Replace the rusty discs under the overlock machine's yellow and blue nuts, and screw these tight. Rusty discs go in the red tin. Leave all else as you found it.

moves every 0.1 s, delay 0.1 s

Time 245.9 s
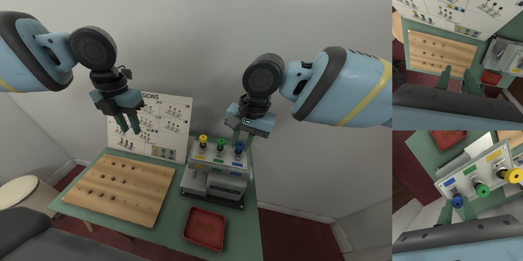C542 R536575318500600500419500558025e599525274 L452564325500600500597500477031e385516289 E513541

R500500500500552500500
R500500500500552500500
R500500500500553500500
R500500500500541500500e499494499
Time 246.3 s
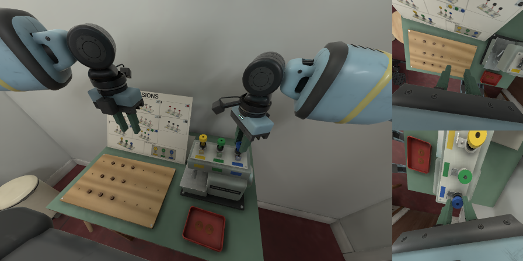C542 R536575318500600500486500599025e598521274 L452563325500600501597500477031e384515289 E513541

R500500500500519500500
hold
hold
hold
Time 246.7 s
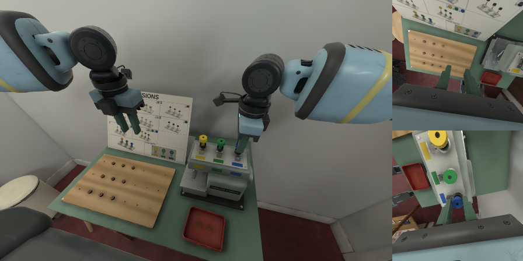C542 R536576318500600500523500597025e598520274 L452564325500600500597500477031e385516289 E513541

hold
R500500500500489500510
R500500500500476500508
R500500500500462500500
R500500500500451500500e501506501
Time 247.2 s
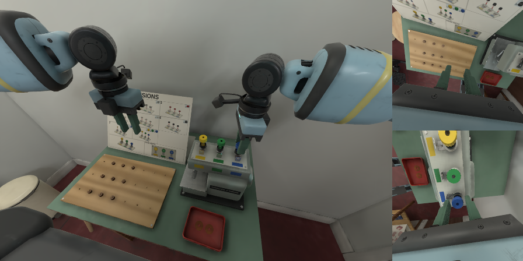C542 R536575318500600500505500600033e598521274 L452564325500600501597500477031e385516289 E513541

R500500500500446500500
R500500500500445500500e499505502
R500500500500445500500
R500500500500446500500
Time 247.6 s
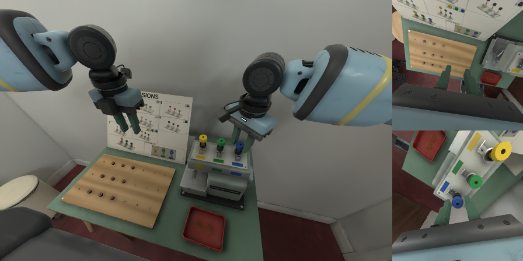C542 R536575318500600500433500574033e599524274 L452563325500600501597500477031e384515289 E513541

R500500500500446500500e500504501
R500500500500445500500
R500500500500445500500
R500501500500446499500e500505501
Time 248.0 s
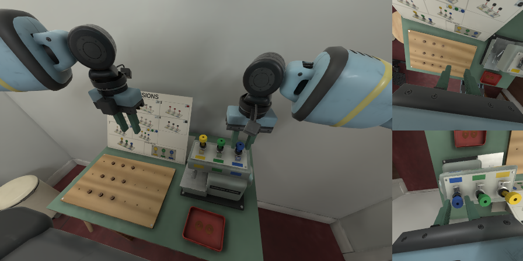C542 R536575318500600500400500500033e599526275 L452563325500600501597500477031e384515289 E513541

R500500500500446499500
R500500500500445500500
R500500500500445500500e500505501
R500500500500446500500
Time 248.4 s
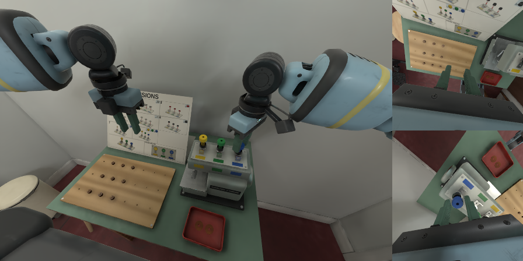C542 R536575318500600500433500426033e599529275 L452563325500600501597500477031e385515289 E513541

R500500500500446500500e499502501
R500500500500445500500
R500500500500445500500
R500501500500446500500e499503501
